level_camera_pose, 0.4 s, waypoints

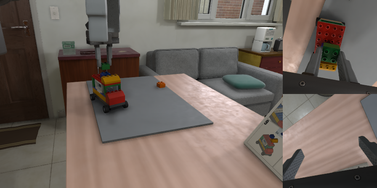R -48 22 302, 0 100 0, 2 0 100, 110. L -138 186 758, 1 100 -1, 85 -1 52, 30. Base. Camera 1184, 1 38 92, 100 -2 0
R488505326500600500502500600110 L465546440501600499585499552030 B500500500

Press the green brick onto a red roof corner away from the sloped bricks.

R488506325 L457551444500600500583500555019
